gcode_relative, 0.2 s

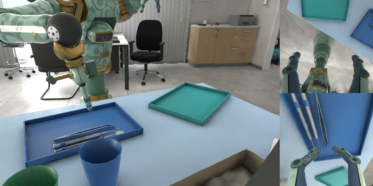R 397 -361 980, 8 16 -98, -86 50 2, 18, tips 0 -15 97, 0 14 97. L 355 -46 1191, 0 0 -100, 0 -100 0, 83, tips 0 50 96, 0 -49 97. Camera 755 -636 1185, -55 74 -37, 80 60 1

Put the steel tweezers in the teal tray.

T1 G91 G1 X-1.5 Y-2.5 Z-15.9 A0.4 B-0.7 C3.4 S17.6
